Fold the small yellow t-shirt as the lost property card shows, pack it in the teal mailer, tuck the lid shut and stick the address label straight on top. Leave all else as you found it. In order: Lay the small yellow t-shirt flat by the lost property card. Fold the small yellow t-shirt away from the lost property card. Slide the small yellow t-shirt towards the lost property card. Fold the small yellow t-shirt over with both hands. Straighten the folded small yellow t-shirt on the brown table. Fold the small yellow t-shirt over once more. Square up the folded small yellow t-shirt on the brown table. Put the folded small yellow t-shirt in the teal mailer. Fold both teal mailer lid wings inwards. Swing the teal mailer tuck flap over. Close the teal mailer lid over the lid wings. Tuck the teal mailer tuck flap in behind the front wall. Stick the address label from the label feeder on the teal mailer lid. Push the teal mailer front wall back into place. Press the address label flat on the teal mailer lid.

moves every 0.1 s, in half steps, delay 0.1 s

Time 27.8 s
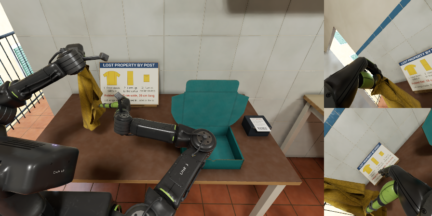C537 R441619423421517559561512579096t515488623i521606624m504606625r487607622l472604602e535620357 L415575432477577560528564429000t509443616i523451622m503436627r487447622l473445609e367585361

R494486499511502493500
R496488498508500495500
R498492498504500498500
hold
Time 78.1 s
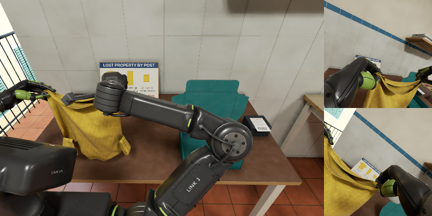C537 R458584384490585552484447583000t512554618i521552624m502558626r488549622l473551609e540577323 L401585385588540526512534407000t515447619i523441626m504444626r488450621l473448609e304618324

hold
hold
hold
hold
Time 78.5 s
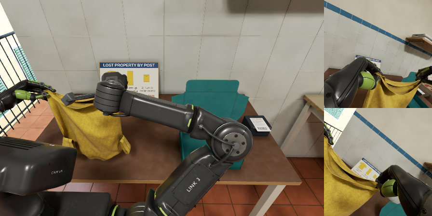C537 R458584384490585552484447583000t512554618i521552624m502558626r488549622l473551609e540577323 L401585385588540526512534407000t515447619i523441626m504444626r488450621l473448609e304618324

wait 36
R503510492 L501510490
R504522481 L500522480500502500500
R503532473498498500500 L499530474
R503538472 L499536472500504500500
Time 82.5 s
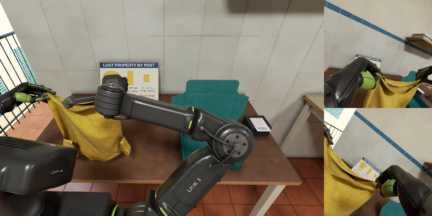C537 R458587382490585552484447583000t512554618i521552624m502558626r488549622l473551609e541578323 L401587383588540526511535407000t515447619i523441626m504444626r488450621l473448609e303620322

R504542477498498500500 L497540476
R504542483496496500500 L498544484498504500500
R503542490496496498500 L499544490498504500500
R502542496496498498500 L500542496498504500500
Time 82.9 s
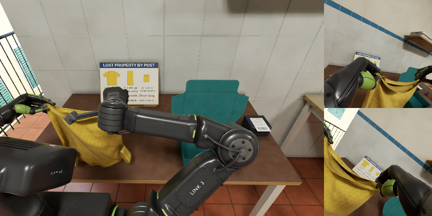C537 R458596377488586550482448584000t512554618i521552624m502558626r488549622l473551609e544581322 L400596378589539523509534407000t515447619i523441626m504444626r488450621l473448609e300623314

R501538506494500499500t509525483e502504504 L501536506496504500500
R502534516490502499500 L502534516494506501500
R501532530488502497500 L501532530492506499500
R501530542486502498500 L501532544490506499500
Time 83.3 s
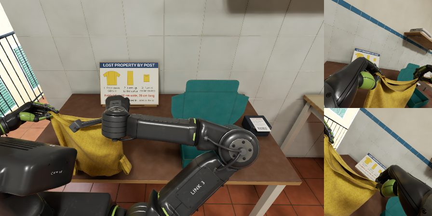C537 R458604378489588546481453586000t512554618i521552624m502558626r488549622l473551609e545582323 L400605379590540519506532405000t515447619i523441626m504444626r488450621l473448609e300626310

R501530548486504498500 L501532548488504499500
R501530548488504497500 L501530548490504501500
R501530544492502497500 L503530542494502503500
R502530540494502499500 L502530538496500502500e509500523
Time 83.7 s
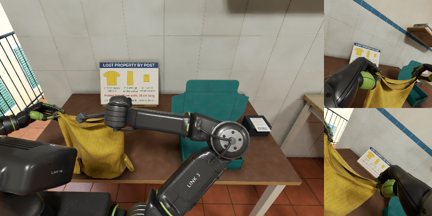C537 R458611386492592538482461590000t512554618i521552624m502558626r488549622l473551609e542584330 L400611387590541513503525403000t515447619i523441626m504444626r488450621l473448609e301627315

R502530538494502499500 L502530536496500502500e506498519
R502530536494502499500 L502528538496500504500
R502530538494502499500 L502530538496500502500
R502530538494502501500e492508519 L502530536496500502500
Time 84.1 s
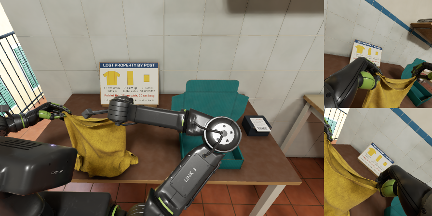C537 R458618395494594532483467593000t512554618i521552624m502558626r488549622l473551609e540586335 L400619396589543511501522402000t515447619i523441626m504444626r488450621l473448609e302627320

R502530538494502501500e490508519 L502530536496500504500
R502530536496502498500e490510521 L502530536496500504500
R502532536496502498500e489512523 L502530536496500502500
R502532536494502499500e489512523 L502530536496500502500
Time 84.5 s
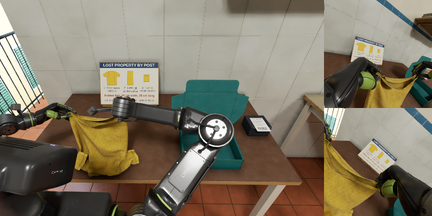C537 R459625404495596528484472595000t512554618i521552624m502558626r488549622l473551609e538588340 L400626405588546509500519402000t515447619i523441626m504444626r488450621l473448609e304628326

R500530536494502501500e489512523 L502530536496498502500
R502530536494502501500e489514523 L502528536496498504500
R502530536494502499500e486512522 L502530536496500504500
R502530536496502498500 L502530536
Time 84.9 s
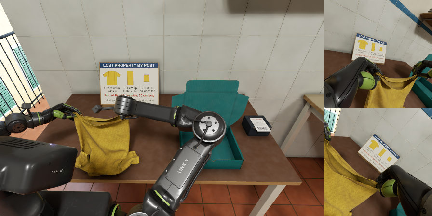C537 R459633412496597523485476596000t512554618i521552624m502558626r488549622l473551609e535591345 L400633413587548508500516401000t515447619i523441626m504444626r488450621l473448609e306630331

R502530536496502498500 L502530536496500502500
R502530536494502499500 L502530536496500504500
R502530536494502501500 L502530536496500504500
R502530536494502501500 L502530534496500502500
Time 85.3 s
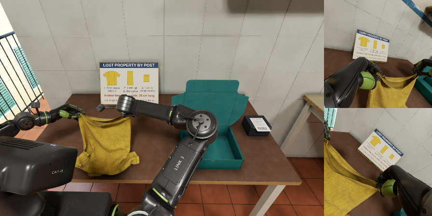C537 R459639419497598520486480597000t512554618i521552624m502558626r488549622l473551609e532594350 L400639420587550506499514401000t515447619i523441626m504444626r488450621l473448609e309632337

R502530536494502499500 L502528534496500502500
R502532536496502498500 L502528536498500504500
R502532534498502500500 L502530536498498504500
R502530536498502500500 L502530536499498506500
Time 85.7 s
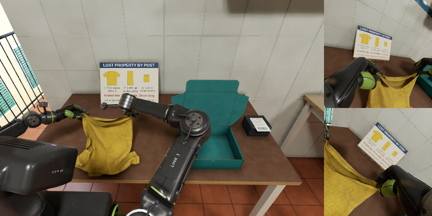C537 R459647428498599514487486598000t512554618i521552624m502558626r488549622l473551609e528597355 L401647429585552504498511401000t515447619i523441626m504444626r488450621l473448609e313635343

R502530534 L502528534501498508500e521506526
R502532534 L504528534e521506524
R502532534502502500500 L504528534503498506500
R502532534 L502530534501498508500
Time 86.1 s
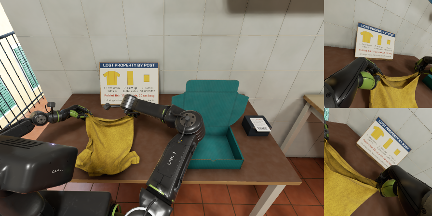C537 R459654436498599513488487598000t512554618i521552624m502558626r488549622l473551609e524601359 L401654437583556505499511401000t515447619i523441626m504444626r488450621l473448609e317637348

R502532534 L502530534501500508500
R502530534500502500500 L504528534503500508500
R502532536 L504528536503498508500
R502532534502502502500 L502528534501498506500
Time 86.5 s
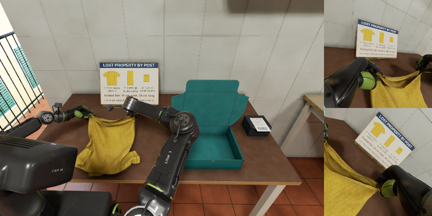C537 R459662444499599513489487599000t512554618i521552624m502558626r488549622l473551609e520606363 L401662445580560506498512401000t515447619i523441626m504444626r488450621l473448609e323640353

R502532534 L502530534501498506500
R502530534500502500500 L502528534503498508500
R502530534 L504528534503498508500
R502532534502502500500 L504530534501498506500
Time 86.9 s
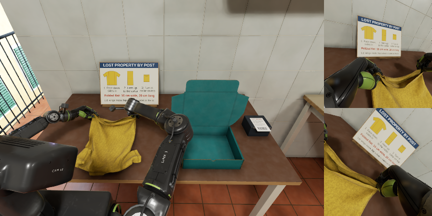C537 R459669452498599513491487599000t512554618i521552624m502558626r488549622l473551609e516612367 L401669453577564507499513401000t515447619i523441626m504444626r488450621l473448609e329643358

R502534534 L502530534501498506500
R502532532500502500500 L502526534501498508500
R501528530500502500500 L501524530501498508500
R501524526 L503522524503500506500
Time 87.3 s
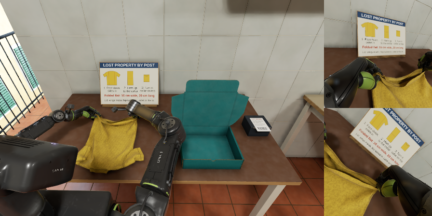C537 R459677460499599513492487599000t512554618i521552624m502558626r488549622l473551609e510618370 L401676461573567508499513401000t515447619i523441626m504444626r488450621l473448609e336646363

R502518518 L502518518502500504500
R501512512 L502510514
R501506506502502500500 L503502506500498502500
L502498500
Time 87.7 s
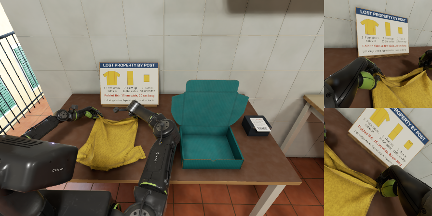C537 R459681465499599513492487599000t512554618i521552624m502558626r488549622l473551609e505622372 L401680466572569508498514401000t515447619i523441626m504444626r488450621l473448609e342648365

L502496498
hold
hold
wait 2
R502496496 L502496496
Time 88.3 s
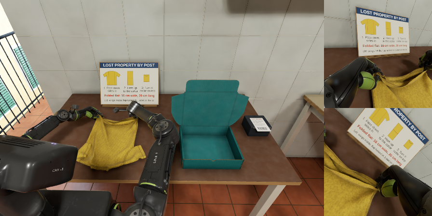C537 R459682465499599514493486599000t512554618i521552624m502558626r488549622l473551609e505622372 L401680466571570509499514401000t515447619i523441626m504444626r488450621l473448609e342648366

L502494496
hold
hold
hold
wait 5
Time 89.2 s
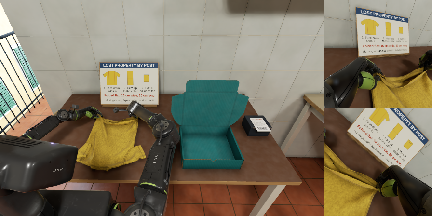C537 R459681465499599514493486599000t512554618i521552624m502558626r488549622l473551609e505622372 L401680466571570509499514401000t515447619i523441626m504444626r488450621l473448609e342648366

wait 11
R501498494 L501498494 B501501500
R505496489 L503498490 B503501500
R507496487 L505498487e492492499 B505502500
R508498485 L508498483 B507503500
R510500481 L510496481 B509505500
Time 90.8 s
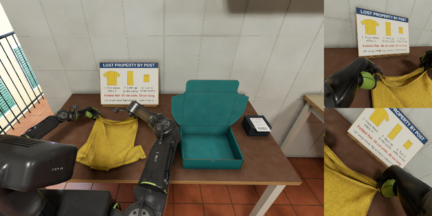C537 R460681465499599514493486599000t512554618i521552624m502558626r488549622l473551609e506621372 L401680465571570509499514401000t515447619i523441626m504444626r488450621l473448609e340647366

R509498477 L509498477 B511505500
R511498473 L511496475 B512506501
R513498470 L513498470 B513506501
R515496470 L513496468 B514506500
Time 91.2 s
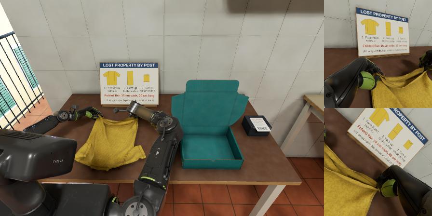C537 R459681465499599514493486599000t512554618i521552624m502558626r488549622l473551609e509620375 L401680466571570509499514401000t515447619i523441626m504444626r488450621l473448609e334646368

R513496470e523488489 L515498468 B514506500
R515498470e523490489 L515498470 B514507500
R513498470e521490490 L513498470 B514507500
R513498470 L513496470 B514506500
